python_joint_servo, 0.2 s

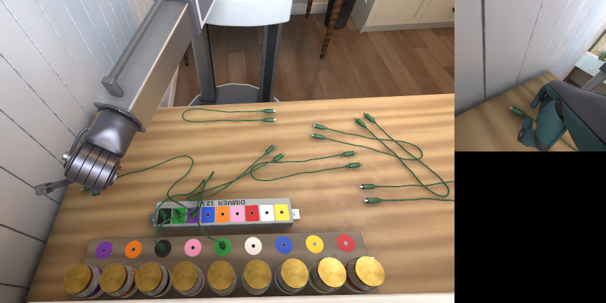R joints 10 81 269 -36 -100 143, 724 -250 30, 16 -25 -96, -85 -53 0, 7, tips 18 29 104, 18 66 105, 6 36 86, -8 31 78, -18 32 70. Torso joints 609. Base. Camera 964 145 582, -55 -11 -83, -13 99 -5
arm.servo_j([0.177, 1.422, 0.269, -0.624, -1.743, 2.495])
arm.gripper.move(0.007)
arm.move_thumb(0.018, 0.029, 0.104)
arm.move_index(0.018, 0.066, 0.105)
arm.move_middle(0.006, 0.036, 0.086)
arm.move_ring(-0.008, 0.031, 0.078)
arm.move_little(-0.018, 0.032, 0.070)
torso.move(0.609)
base.move(0.000, 0.000, 0.000)

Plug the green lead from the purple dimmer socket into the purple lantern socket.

arm.servo_j([0.191, 1.406, 0.271, -0.634, -1.707, 2.472])
arm.gripper.move(0.008)
arm.move_thumb(0.018, 0.028, 0.104)
arm.move_middle(0.006, 0.036, 0.087)
arm.move_little(-0.018, 0.033, 0.071)
